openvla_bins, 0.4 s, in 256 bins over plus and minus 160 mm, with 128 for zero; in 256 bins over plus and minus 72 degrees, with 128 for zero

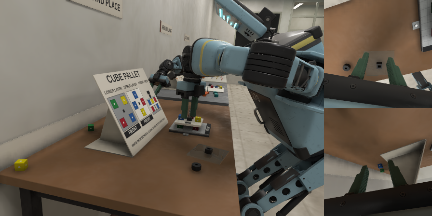R -60 -84 1319, -41 82 -40, 84 17 -51, 43. L 98 23 842, -7 97 23, 71 -12 69, 40. Base. Camera 352, 5 -97 -24

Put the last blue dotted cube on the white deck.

128 128 128 128 128 128 100 128 128 128 128 128 128 93 135 87 140
